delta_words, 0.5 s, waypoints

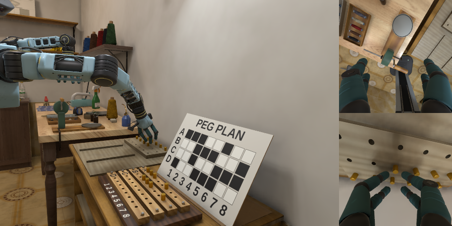R -87 318 1173, 33 90 29, -66 0 75, 23, tips 19 -20 131, 19 20 131, -19 19 131, -19 -19 131. L -572 43 1338, 0 100 0, 84 0 -55, 112, tips 19 66 131, 19 -66 131, -19 -66 131, -19 66 131. Base. Camera 383, 1 15 99, 100 -4 0

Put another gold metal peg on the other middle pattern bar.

R down 14 tipaway 0 open 1i500500500m500500500r500500500 L right 0 tipaway 0 B500500500
